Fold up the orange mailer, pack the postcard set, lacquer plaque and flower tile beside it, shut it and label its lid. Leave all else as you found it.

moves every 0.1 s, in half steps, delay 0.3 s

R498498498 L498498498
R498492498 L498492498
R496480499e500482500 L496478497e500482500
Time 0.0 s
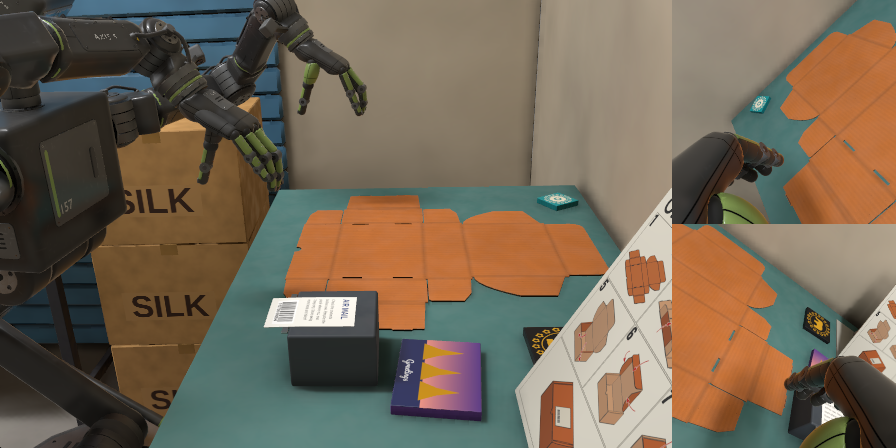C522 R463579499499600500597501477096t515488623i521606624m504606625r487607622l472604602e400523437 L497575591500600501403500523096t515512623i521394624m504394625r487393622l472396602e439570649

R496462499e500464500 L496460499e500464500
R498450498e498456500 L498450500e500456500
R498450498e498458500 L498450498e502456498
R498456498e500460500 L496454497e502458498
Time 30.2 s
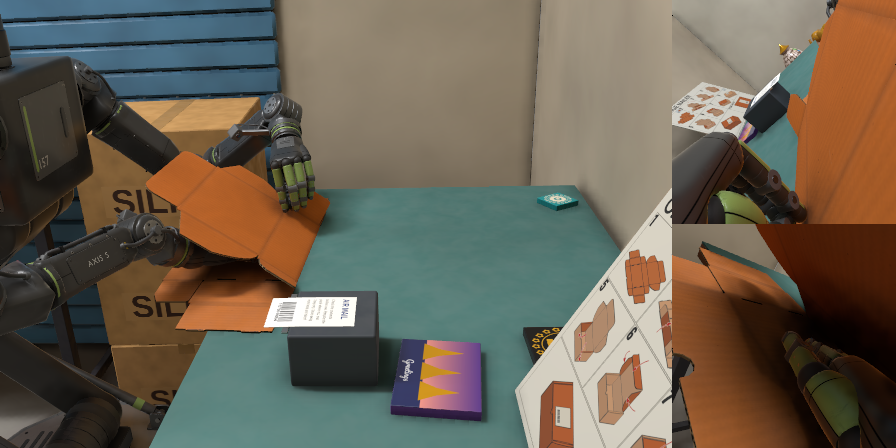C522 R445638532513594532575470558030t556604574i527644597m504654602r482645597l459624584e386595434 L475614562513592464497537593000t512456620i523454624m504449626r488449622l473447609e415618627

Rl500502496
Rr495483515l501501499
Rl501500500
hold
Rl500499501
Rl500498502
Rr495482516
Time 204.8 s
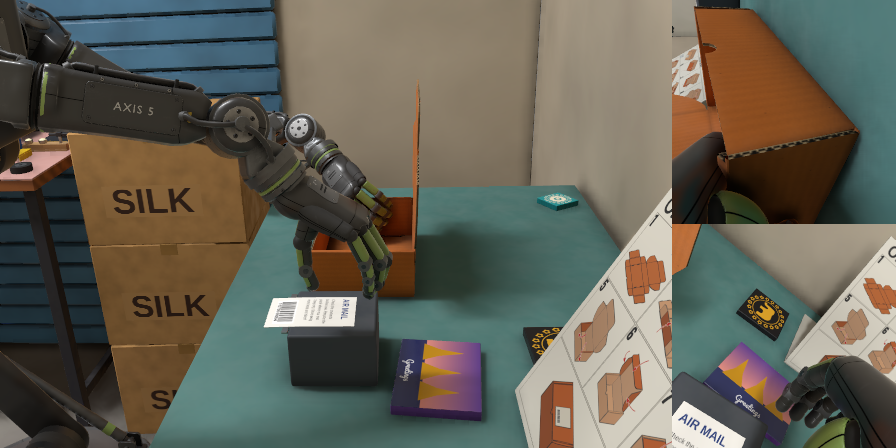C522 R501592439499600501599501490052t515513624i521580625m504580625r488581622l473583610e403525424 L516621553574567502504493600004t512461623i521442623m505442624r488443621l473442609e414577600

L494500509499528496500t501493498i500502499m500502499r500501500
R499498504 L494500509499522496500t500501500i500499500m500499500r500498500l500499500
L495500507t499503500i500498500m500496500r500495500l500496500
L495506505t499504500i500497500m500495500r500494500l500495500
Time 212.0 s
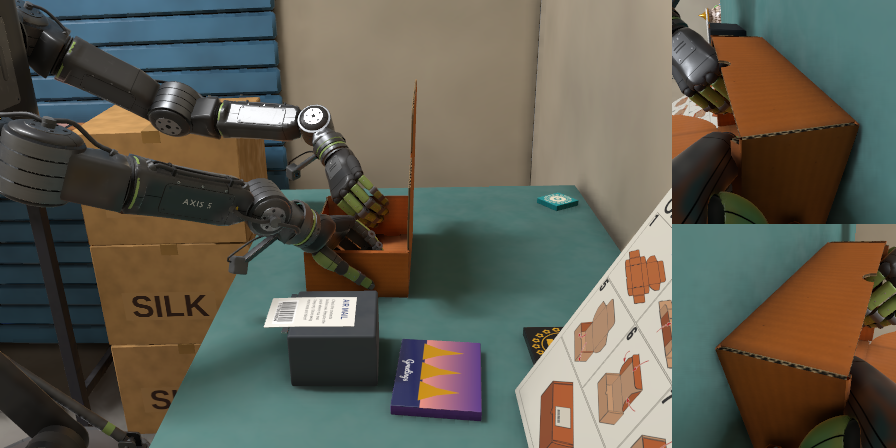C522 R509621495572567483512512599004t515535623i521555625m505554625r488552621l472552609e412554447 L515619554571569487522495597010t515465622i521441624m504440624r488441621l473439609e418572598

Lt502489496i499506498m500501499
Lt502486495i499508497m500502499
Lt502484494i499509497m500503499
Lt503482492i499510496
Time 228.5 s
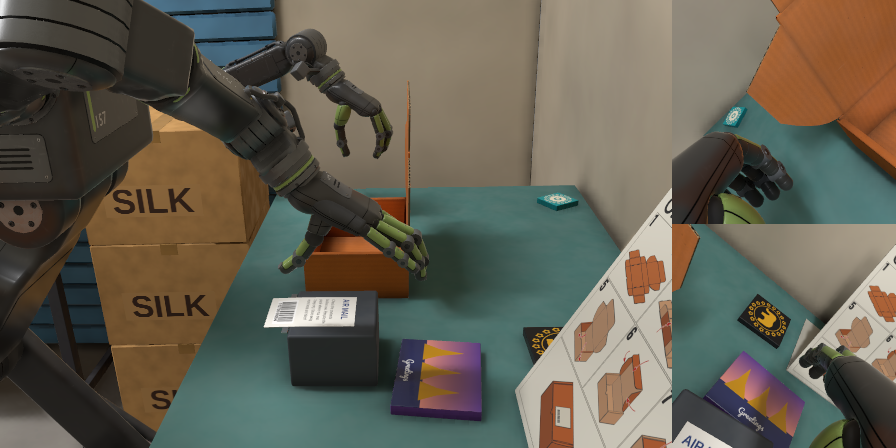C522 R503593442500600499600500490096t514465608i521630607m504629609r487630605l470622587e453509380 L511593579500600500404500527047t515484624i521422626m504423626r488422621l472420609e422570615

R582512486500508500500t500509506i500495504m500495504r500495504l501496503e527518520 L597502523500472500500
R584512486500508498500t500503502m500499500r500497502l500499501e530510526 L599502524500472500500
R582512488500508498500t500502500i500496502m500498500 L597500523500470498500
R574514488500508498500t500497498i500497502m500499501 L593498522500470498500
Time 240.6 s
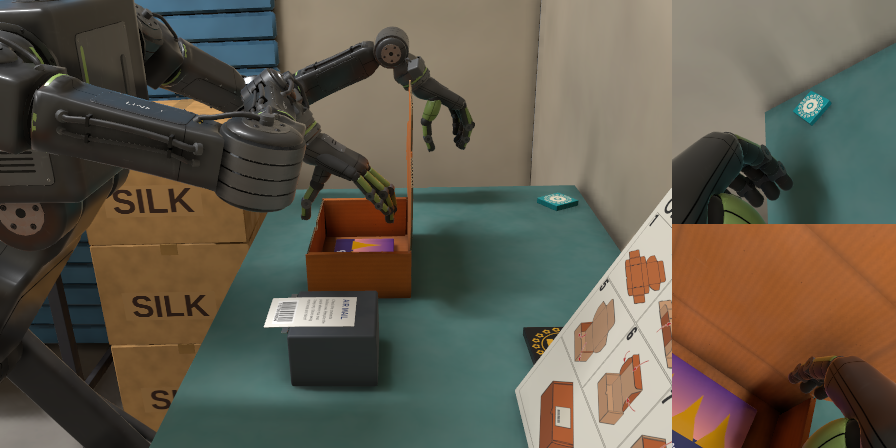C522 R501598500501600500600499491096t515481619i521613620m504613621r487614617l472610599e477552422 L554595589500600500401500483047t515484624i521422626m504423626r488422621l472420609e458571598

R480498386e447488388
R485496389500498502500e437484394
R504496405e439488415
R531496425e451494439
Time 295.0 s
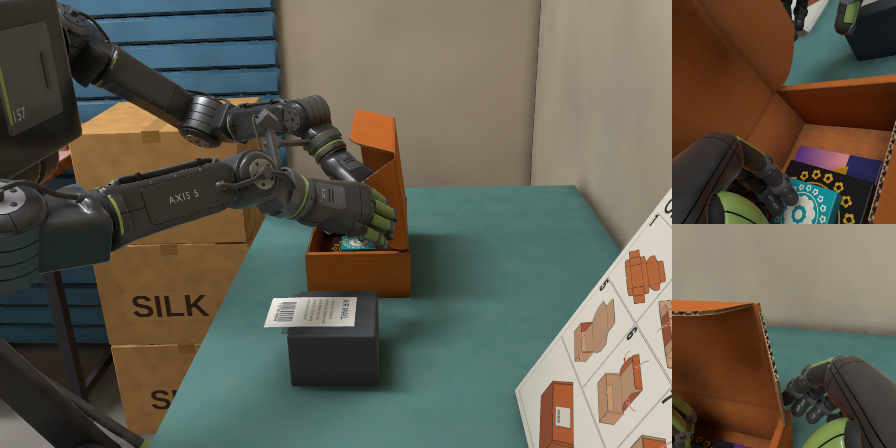C522 R505594493521572566598488483063t515508624i520587625m504586626r488586622l472588609e418563407 L506614526507600494429509570016t515469624i521438625m504438626r487437622l472435609e432580597

R525498550500518500500
R537498542500518500500e529514559
R542502533500518500500i501501501e529506559
R546504525500518500500i501503501e526504554 Lt499502501
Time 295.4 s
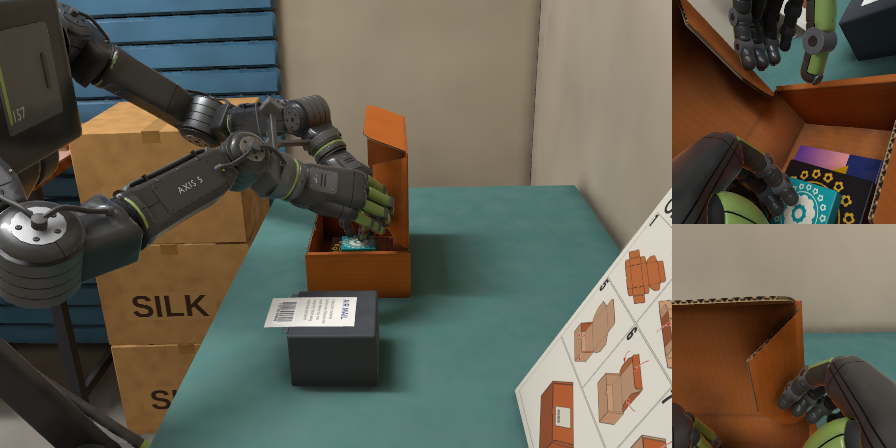C522 R508593503530572563594487469061t515508624i521582625m504586626r488586622l472588609e423571420 L506614526507600494429509570015t515468624i521438625m504438626r487437622l472435609e432580597

R532502512500512500500
Ri500503500
R502500500500502500500m501501500
Ri499503499
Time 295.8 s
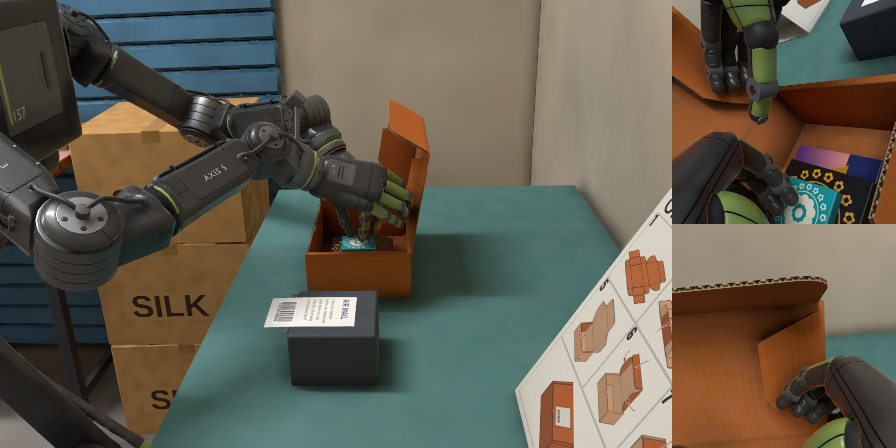C522 R516594508537572559590487459061t515508624i522583626m503585625r488586622l472588609e428572430 L506614526507600494429509570014t515468625i521438625m504438626r487437622l472435609e432580597

Rm501502500
Lt499503500
Ri500503500
hold
Rm500502500 Lt499503501
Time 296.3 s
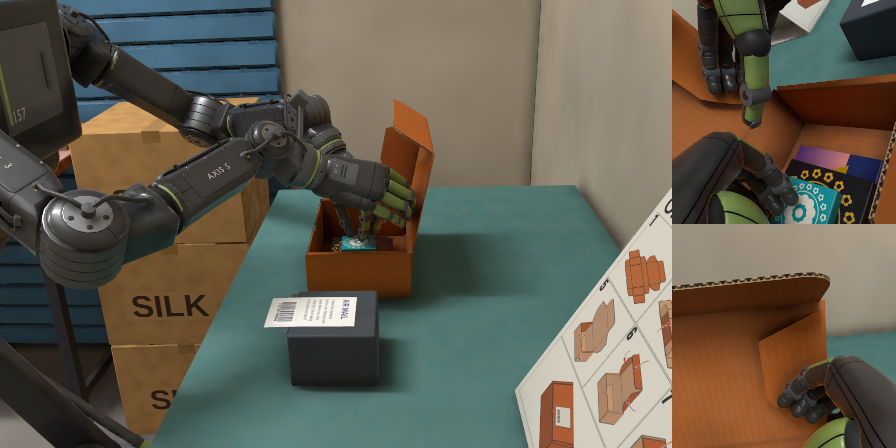C522 R517594508538572558590487458062t515508624i521585625m504585625r488586622l472588609e428572431 L506614526507600494429509570015t515468625i521438625m504438626r487437622l472435609e432580597

hold
Rm500502500 Lt499503501
Lt499504501
Ri500501500
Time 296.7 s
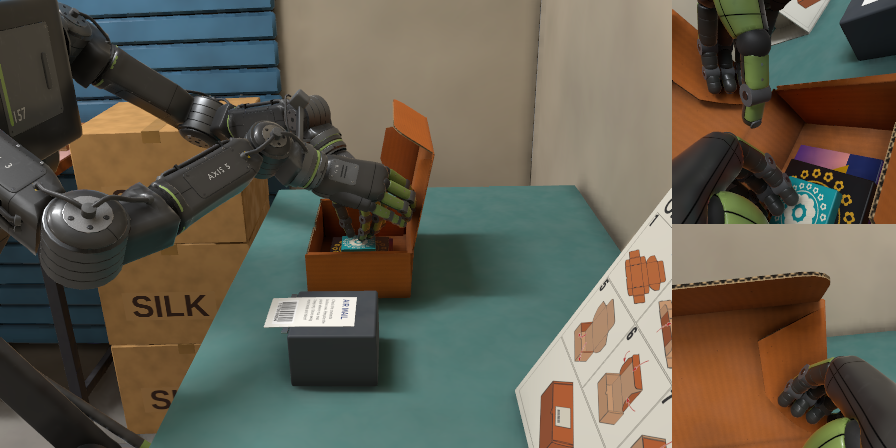C522 R517594508538572558590487458062t515508624i521586625m504585625r488586622l472588609e428572431 L506614526507600494429509570015t515468624i521438625m504438626r487437622l472435609e432580597

Rm500502500
R500498498t500504500i500497500m500498500r500497500l500496500 Lt498508501i500496500m500496499r500496500l500496500
R483498491500494500500t500513500i500488500m500488500r500488500l500488500 Lt499522501i500484501m500484500r500484500l500487500
R463498481500490500500i500488500m500488500r500488500l500488500 Lt499536499i500475500m500477500r500477500l499479500
R452500474500486500500t500502500i500499500m500499500r500494500l500496500 Lt499539498i500480500l500484500
R448498474500486500500t500511498i500496499m500498499r500496500l500498500 L491516504t499539497m500489500r500489500l501492500
R452494452500484502500t501522495i500489498m500495498 L476490508t501532495m500496500r500496500
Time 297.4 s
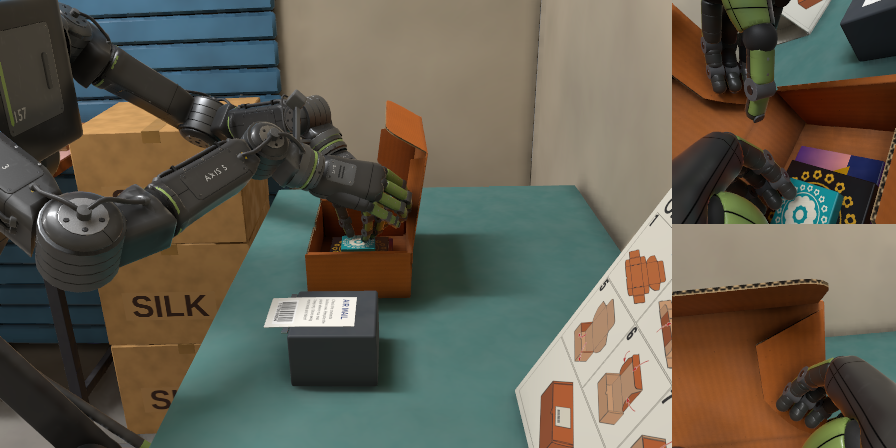C522 R513594506536572560591487461042t515518624i521575625m504575625r488576622l472577609e426573426 L507614526507599493429510570037t515474624i521423626m504423626r487422622l472422610e432580597

R462490425500482502500t502530491i499483497m500490498e458464414 L462444507498496498500t502510498l501498500
R466474412500488500500t502521494i499487498m500492499e456452414 L446416508495488493500t502489502l500497499
R466460414t499483505i500507502m500502502e455454426 L431424509492482490500t500484504
R455464426485498491500i501512503e453466438 L424432514492474490500t501487502
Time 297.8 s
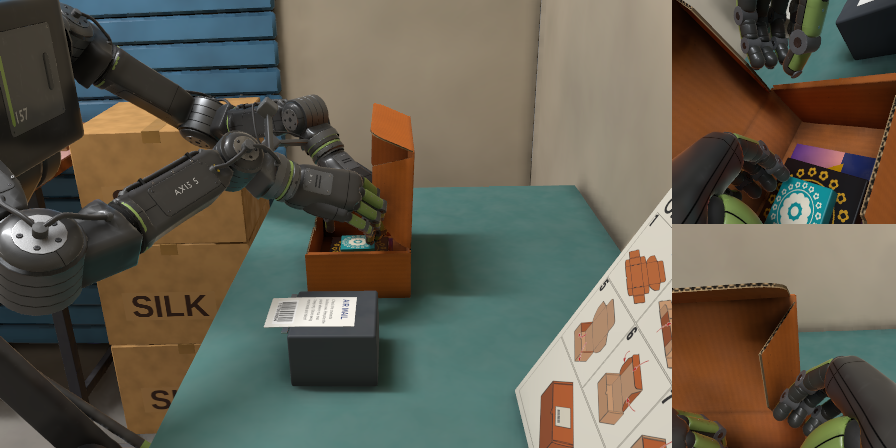C522 R504593495528572563595487472013t516539620i521564623m504570624r488572622l472575609e418569411 L503610527507600494428509569086t516513621i521412625m504413626r487412622l473413610e431579600

R442476440467498479500e451478450 L428434516492468490500t499492501
R435486447456500473500m500501500e447486457 L447428512494468497500t499496500
R433490448455502471500 L472416509501468506500
R435502448457506469500 L492406500506470513500
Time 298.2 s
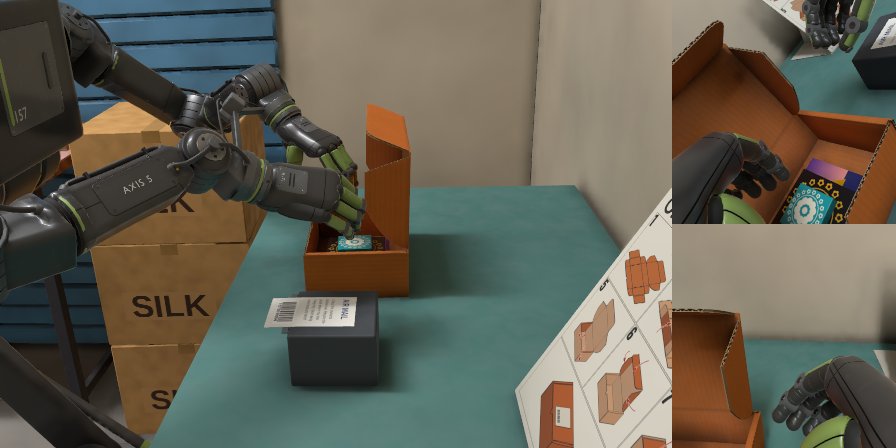C522 R494587478533577555594477476032t515524624i521571625m504572626r488572622l472575609e407562397 L488595529517598490418519553068t516495624i521412625m504413626r487412622l473413610e424581608

R438512453459510468500 L505400497508474520500
R439516457460514466500 L515400497508476522500e585428439
R439520457460516466500 L523408496508476522500e578402456
R439522459462516464500 L544426494510480524500e567386472
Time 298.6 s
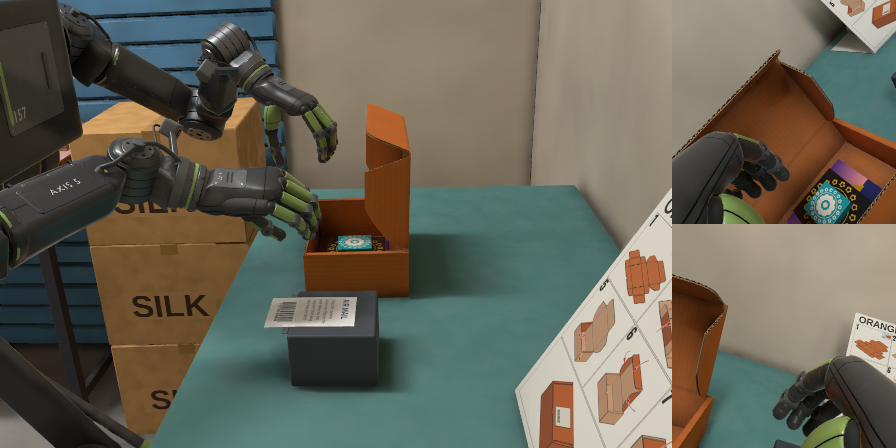C522 R481587466553580527585450484035t515522625i521572625m504572625r488572622l472575609e394562390 L485575530511599495407512534066t515494624i521412625m504413626r487412622l473413610e436574599

R440520462464516464500 L568446495507484526500e551386477
R460514476476510477500 L585464494505486527500e539402467
R485506493490504490500 L595472494503486527500e534420443
R498502500 L595482494504488523500e526440430
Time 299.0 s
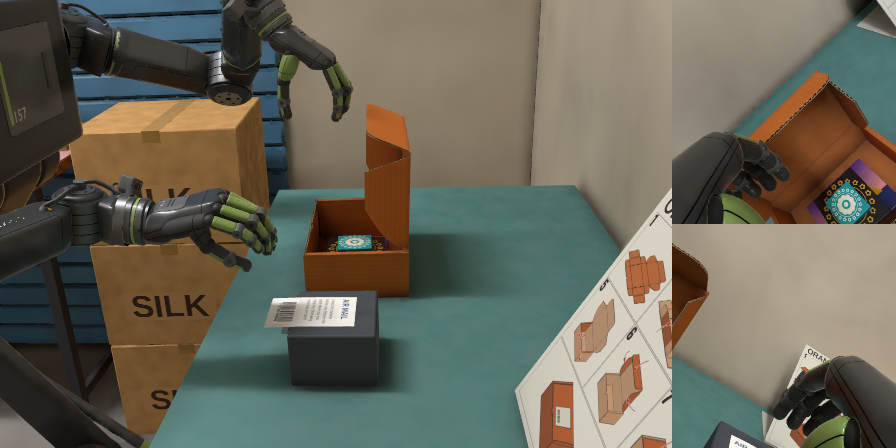C522 R469591455574567498567426493035t515522625i521572625m504572625r488572622l472575609e383567389 L494560529492600502402492519066t515494624i521412625m504413626r487412622l473413610e450551592

L587492493502490519500e518448428
L576504495502494513500
L566518497501496506500
L560530497
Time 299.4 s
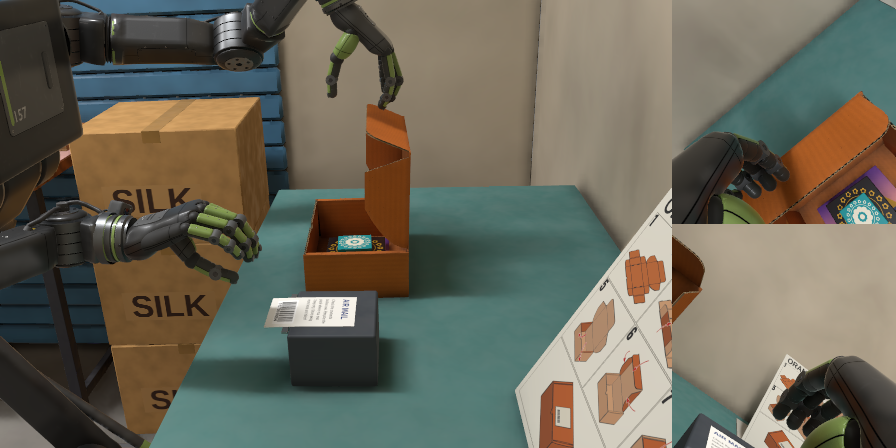C522 R467592454577564494564423495035t515522625i521572625m504572625r488572622l472575609e381567389 L514556527473596502404473509066t515494624i521412625m504413626r487412622l473413610e456536578

L556538497500500498500
L541534498
L518518500
hold
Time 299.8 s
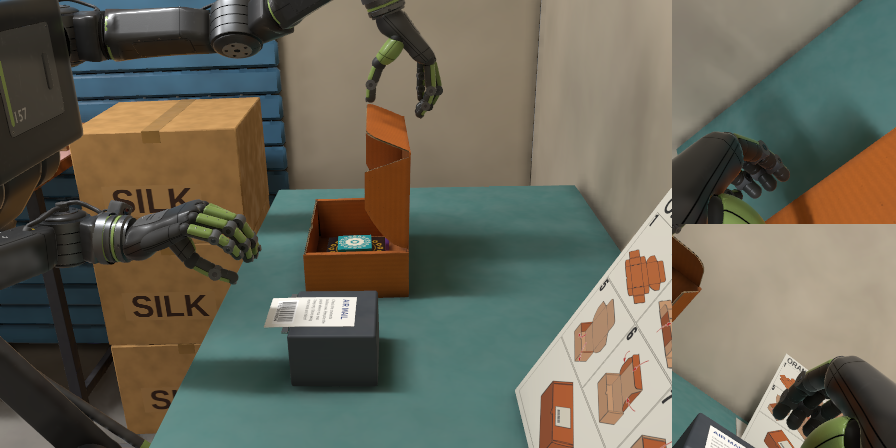C522 R467592454577564494564423495035t515522625i521572625m504572625r488572622l472575609e381567389 L527561526468595502405468507066t515494624i521412625m504413626r487412622l473413610e457530564

hold
hold
hold
hold
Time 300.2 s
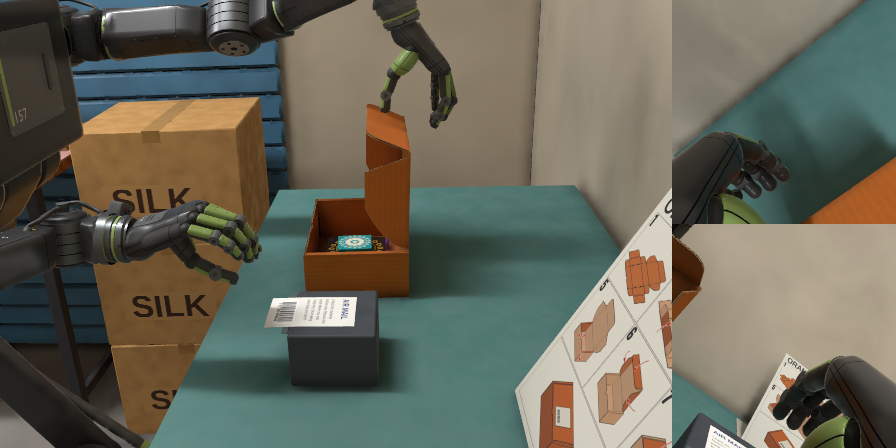C522 R467592454577564494564423495035t515522625i521572625m504572625r488572622l472575609e381567389 L530563526469595503405469507066t515494624i521412625m504413626r487412622l473413610e457529562

R497498504 L497500504
hold
hold
hold
L485518505500498500500
